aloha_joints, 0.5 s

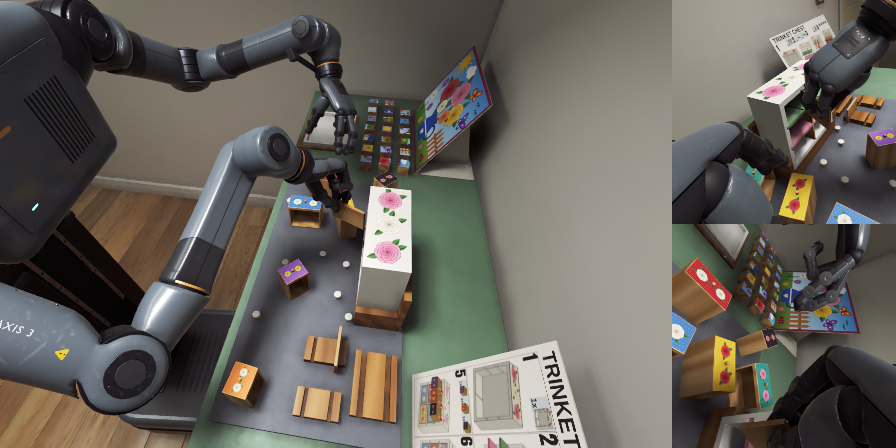R joints 40 14 -58 104 11 -74 8, 537 116 215, 41 -19 -89, 48 87 3, 0, tips 16 38 123, 24 54 125, 6 54 124, -13 42 57. L joints 10 52 5 106 91 -86 -13, 501 304 239, -27 -32 -91, -75 66 0, 96, tips 17 11 122, 28 -100 125, 6 -106 125, -13 -40 67. Torso joints 747. Base. Camera 547 -357 719, -1 64 -77, 100 4 2
[0.171, 0.912, 0.088, 1.855, 1.593, -1.502, -0.225, 1.00, 0.017, 0.011, 0.122, 0.028, -0.100, 0.125, 0.006, -0.106, 0.125, -0.013, -0.040, 0.067, 0.702, 0.252, -1.013, 1.822, 0.188, -1.292, 0.135, 0.00, 0.016, 0.038, 0.123, 0.024, 0.054, 0.125, 0.006, 0.054, 0.124, -0.013, 0.042, 0.057, 0.747, 0.000, 0.000, 0.000]

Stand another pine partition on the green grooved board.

[0.171, 0.912, 0.088, 1.855, 1.593, -1.502, -0.225, 1.00, 0.017, 0.011, 0.122, 0.029, -0.104, 0.124, 0.006, -0.106, 0.125, -0.013, -0.040, 0.067, 0.707, 0.250, -1.002, 1.805, 0.207, -1.279, 0.127, 0.00, 0.019, 0.064, 0.112, 0.023, 0.037, 0.118, 0.006, 0.043, 0.118, -0.013, 0.043, 0.056, 0.747, 0.000, 0.000, 0.000]
